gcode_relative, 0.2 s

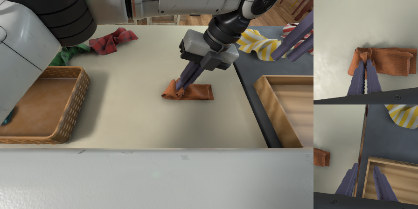R 427 -355 916, 0 7 -100, -1 -100 -7, 39. L 400 -82 814, 1 30 -96, 0 -96 -30, 6. Base. Head 0 60. Camera 137 0 1145, 50 0 -87, 0 -100 0

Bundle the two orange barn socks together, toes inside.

T2 G91 G1 X0.1 Y-1.0 Z-1.5 A0.0 B0.5 C-0.1 S12.2
